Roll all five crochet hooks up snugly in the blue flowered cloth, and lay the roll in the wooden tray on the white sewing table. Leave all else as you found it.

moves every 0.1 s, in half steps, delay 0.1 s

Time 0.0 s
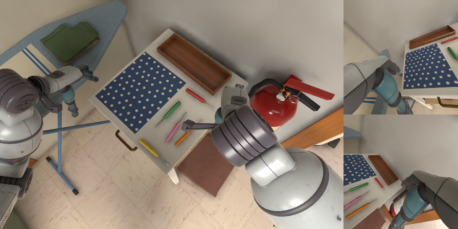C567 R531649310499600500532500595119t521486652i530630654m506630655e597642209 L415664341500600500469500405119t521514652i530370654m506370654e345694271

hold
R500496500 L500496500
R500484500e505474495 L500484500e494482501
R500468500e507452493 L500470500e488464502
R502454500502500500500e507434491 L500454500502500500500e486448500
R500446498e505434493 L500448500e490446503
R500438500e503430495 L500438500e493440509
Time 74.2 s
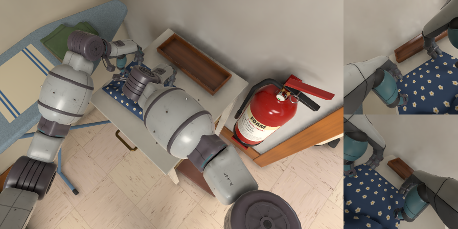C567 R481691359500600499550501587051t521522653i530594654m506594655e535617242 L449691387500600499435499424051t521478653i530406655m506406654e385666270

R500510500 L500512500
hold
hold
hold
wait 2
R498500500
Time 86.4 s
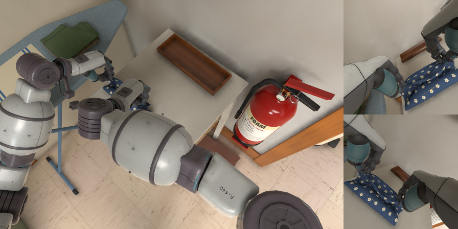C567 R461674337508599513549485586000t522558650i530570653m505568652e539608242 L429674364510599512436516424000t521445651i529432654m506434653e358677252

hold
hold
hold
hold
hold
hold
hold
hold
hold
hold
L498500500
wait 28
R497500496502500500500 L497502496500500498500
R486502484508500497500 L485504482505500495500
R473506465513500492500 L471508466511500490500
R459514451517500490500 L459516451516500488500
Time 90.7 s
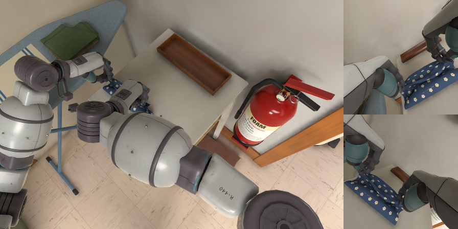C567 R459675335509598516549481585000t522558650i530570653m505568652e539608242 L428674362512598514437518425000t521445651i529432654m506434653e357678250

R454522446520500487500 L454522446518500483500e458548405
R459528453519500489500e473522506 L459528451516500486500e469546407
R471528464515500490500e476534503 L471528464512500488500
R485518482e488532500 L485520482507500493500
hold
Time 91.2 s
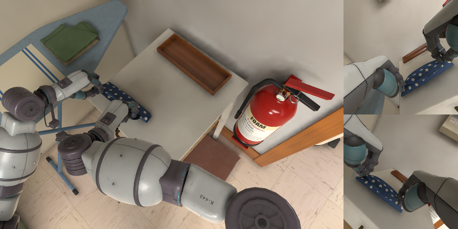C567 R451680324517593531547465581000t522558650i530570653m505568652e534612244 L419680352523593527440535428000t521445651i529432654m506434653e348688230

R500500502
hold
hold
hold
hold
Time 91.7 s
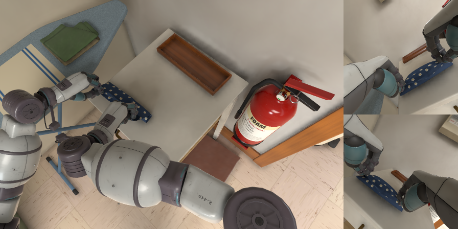C567 R450680324518593531547464581000t522558650i530570653m505568652e534614244 L419680352523593528440536428000t521445651i529432654m506434653e348689228

hold
hold
hold
hold
hold
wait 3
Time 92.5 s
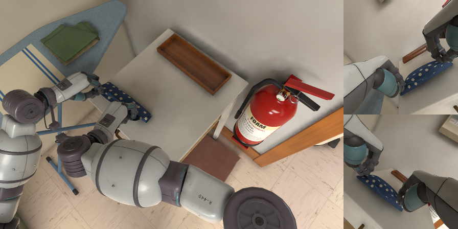C567 R450680324518593531547464581000t522558650i530570653m505568652e534614244 L419680352523593527440536428000t521445651i529432654m506434653e348689228

hold
hold
hold
hold
hold
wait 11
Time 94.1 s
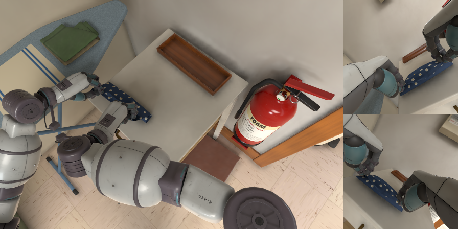C567 R450680324518593531547464581000t521558650i530570653m505568652e534614244 L419680352523593527440536428000t521445651i529432654m506434653e348689228

hold
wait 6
R495514495502500500500e501530494 L495514495
R493528491e499556490 L493526491502500500500
R492538489e496570486 L490538489
R493534493498500500500e496552488 L493534493498500502500
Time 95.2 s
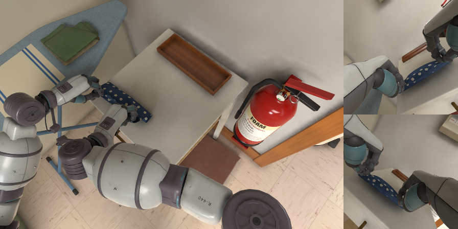C567 R450683323518593531547464581000t521558650i530570653m505568652e533619243 L418683351523593528440536429000t521445651i529432654m506434653e347690226

R497536496489500506500e501530492 L497536496489500508500
R500536502480500513500e506500497 L504534501480500517500
R507528509472500518500e510476503 L507528509475500522500
R508518513468500519500e512482500 L508520511471500524500
R507512509472500516500 L505512507475500522500
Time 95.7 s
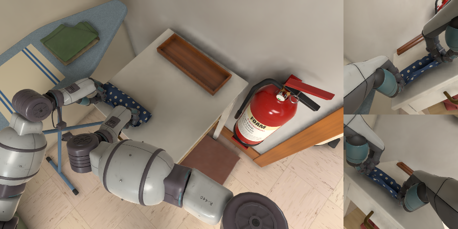C567 R449692323510598517549480585000t521558650i530570653m505568652e534624241 L418692350513598515437520425000t521445651i529432654m506434653e347688229

R503506506480500513500 L503504506482500517500
R502500502489500508500
L502500500496500503500
hold
hold
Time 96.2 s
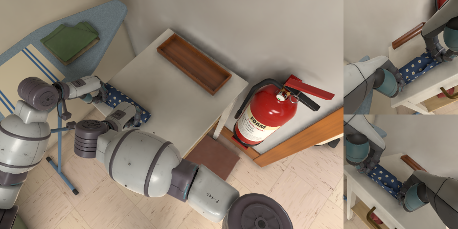C567 R450693323503600504550495586000t521558650i530570653m505568652e535624241 L418693350503600504436505423000t521445651i529432654m506434653e348683238

L500500500
hold
hold
hold
hold
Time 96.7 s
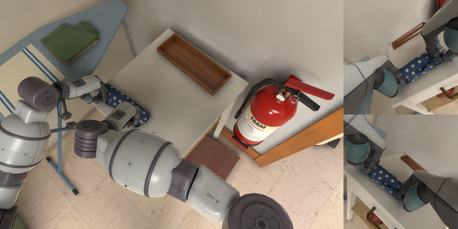C567 R450693323503600504550495586000t521558650i530570653m505568652e535624241 L418693350503600504436505423000t521445651i529432654m506434653e348683238

hold
hold
hold
hold
hold
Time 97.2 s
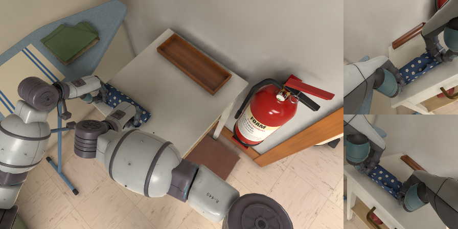C567 R450693323503600504550495586000t521558650i530570653m505568652e535624241 L418693350503600504436505423000t521445651i529432654m506434653e348683238

hold
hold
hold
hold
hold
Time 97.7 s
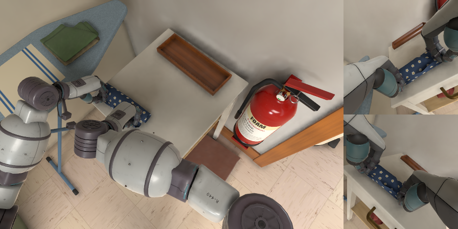C567 R450693323503600504550495586000t521558650i530570653m505568652e535624241 L418693350503600504436505423000t521445651i529432654m506434653e348683238

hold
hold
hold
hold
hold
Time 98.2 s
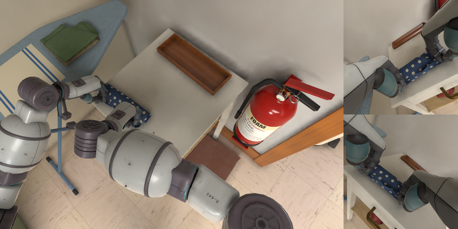C567 R450693323503600504550495586000t521558650i530570653m505568652e535624241 L418693350503600504436505423000t521445651i529432654m506434653e348683238

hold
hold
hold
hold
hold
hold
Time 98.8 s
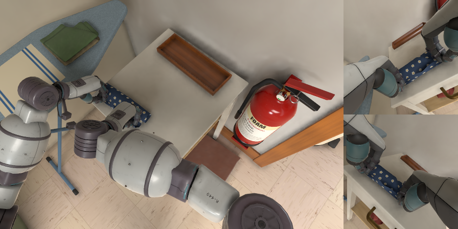C567 R450693323503600504550495586000t521558650i530570653m505568652e535624241 L418693350503600504436505423000t521445651i529432654m506434653e348683238

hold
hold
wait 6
R500502502t502511496i500489496m501497499 L502502502t502484494
Rt502503499i500493498m501500500 L504502501t502492497i500508497m500502499
R500502498t501490502i500501500m500505501 L502502500t501506501i500499500m500495501
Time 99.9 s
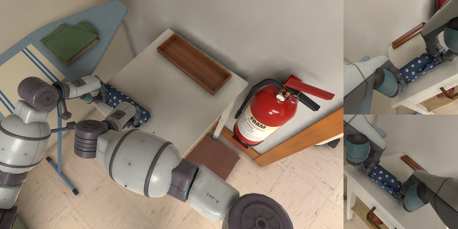C567 R450693323503600504550495586000t521558650i530570653m506568652e535624241 L418693351503600504436505423000t521445651i529432654m506434653e348683239

R499502494t500486503i499502501m500504502 L497500496t500508502m500497501
R497502492t500485503i499506501m500507502 L495500493t500512502i500494500m500493501
R495496495t500492502i500503501m500502501 L495496493t500506501i500497500m500498500
R498480498t500493501i500505500m500504500 L498482498t500506500i500495500m500496500
R503462504498500500500t500492500i500507500m500506500 L503464504t500506500i500494500m500494500
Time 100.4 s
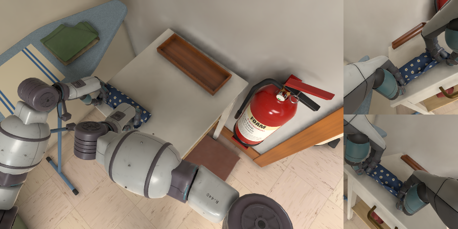C567 R449693322503600504550495586009t521544653i530573655m506574654e535625241 L418693350503600504436505423006t521455653i530429654m506428654e348683238

R510448511t500490500i500510500m500510500 L508450511498500502500t500509500i500491500m500491500
R518448516496500503500t500489500i500511500m500511500 L509448519496500503500t500511500i500489500m500489500
R533460522496500503500t500489500i500511500m500511500 L511460535496500503500t500511500i500489500m500489500
R548478526494500503500t500489500i500511500m500511500 L515474546496500503500t500512500i500489500m500489500
R550494525496500503500t500489500i500511500m500511500 L517488548497500505500t500511500i500489500m500489500
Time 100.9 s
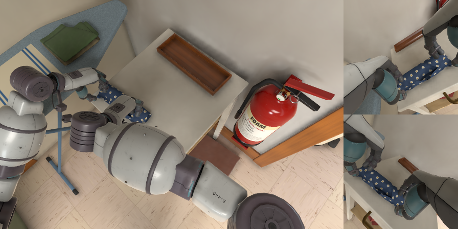C567 R452682325502600503550497587038t521529653i530587655m506587654e538618241 L419683353502600502436503423033t521468653i530415654m506415654e350678246

R545498520496500503500t500489500i500511500m500511500 L514496542497500505500t500512500i500489500m500489500
R526500511t500488500i500511500m500511500 L508500525t500512500i500489500m500489500
Rt500488500i500511500m500511500 Lt500512500i500489500m500489500
Rt500490500i500509500m500509500 Lt500511500i500489500m500489500
Rm500506500 Lt500509500i500492500m500492500
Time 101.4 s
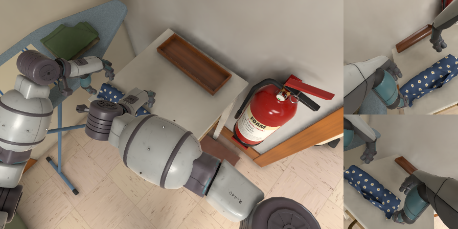C567 R461682329500600500550500587073t521512653i530605655m506605654e543617240 L422681362500600500436500423068t521486653i530398654m506398654e355674254

hold
hold
hold
L502500502
hold
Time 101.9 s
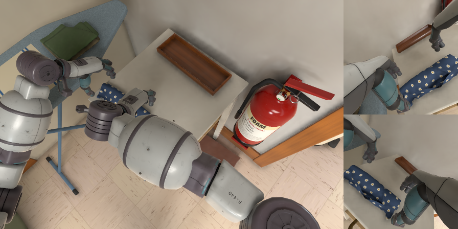C567 R461682329500600500550500587084t521506653i530610655m506611654e543617240 L422681361500600500436500423085t521495653i530390654m506390654e355674253

hold
hold
R495514497500498500500t500498500i500502500m500501500 L493514495500498500500i500498500m500498500
R493530493498496500500 L488528490498496500500t500501500
R493540493498494500500m500501500 L486538488498496500500
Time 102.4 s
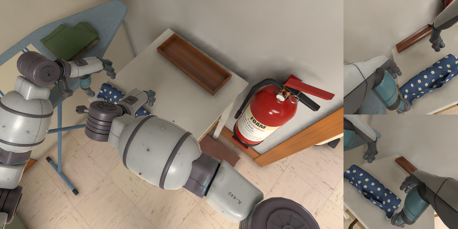C567 R460683328500600500549500587086t521505653i530611655m506611654e543617239 L421683361500600500436500423086t521495653i530389654m506389654e355674253

R495536497m500501500 L489536493
R499534496e499526494 L493536495
R500532498 L498532498
R500530500 L500530498
R498526500t500501500i500499500m500498500 L500526500t501498500i500502500m500502500
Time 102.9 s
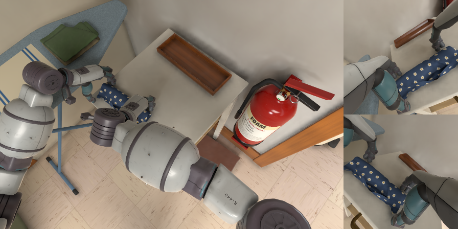C567 R460692327500600499548501588088t521504653i530612655m506612654e542623238 L419691359500600499437499422088t521496653i530388654m506388654e353678248

R500516502m500499500 L502516502t501497500i500503500m500501500
R503506504t501505500i500497500m500498500 L505506503t501493500i500506500m500502500
R503504504t501509500i500495500m500497500 L505502503t500498500i500504500m500503500
R503504506t500507500 L505502505t500499500m500501500
R503504506t500509500i500493500m500496500 Lt500495500i500504500m500503500
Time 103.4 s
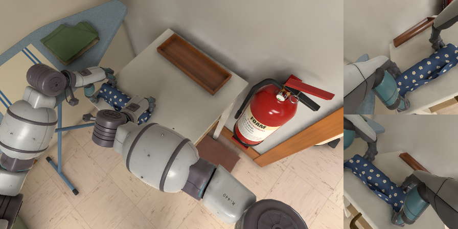C567 R460694328500600500547500588080t522509653i530609655m506609654e542624238 L420694360500600500437500422079t522491653i530394654m506391654e353679248

R505504505t500509500i500493500m500495500 L505502505t500493500i500505500m500503500
R505504505t500508500i500493500m500495500 Lt500491500i500506500m500504500
R505504505t500507500i500493500m500495500 L505502505t500491500i500507500m500505500
R503504506t500507500i500493500m500495500 Lt500492499i500507500m500505500
R503504504t500507500i500493500m500495500 L505502505t500493499i500507500m500505500
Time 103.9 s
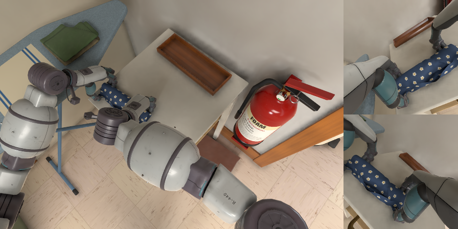C567 R461694329500600499548501588063t521518653i530601655m506602654e542624238 L421694361500600499437500422063t522482653i530401654m506397654e354678248

R503504504t500507499i500493500m500495500 Lt500494499i500506500m500505500
R503504506t500507499i500493500m500495500 L505502505t500495500i500506500m500505500
R503504506t500506499i500493499m500495500 Lt500495500i500505500m500505500
R503504504t500505499i500493499m500495499 L505502503t500495500i500505500m500505500
R503504504t500505499i500494499m500495499 L505502503t500495500i500505500m500505500
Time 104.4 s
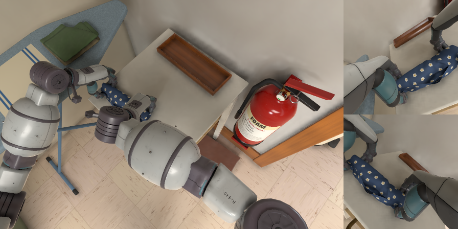C567 R461694331500600500548500588045t522528652i530593654m506594654e542624239 L422694362500600500437500422046t522473652i530409654m506404654e356678249

R503504504t500504500i500495500m500496500 L505502505t500495500i500506500m500504500
R503504504t500504500i500496500m500497500 Lt500495499i500505499m500504500
R503504504t500503500i500495500m500497500 L503504504t500495499i500505499m500504500
Rt500504500i500495500m500496500 Lt500496499i500505499m500504500
Ri500495500 Lm500503500
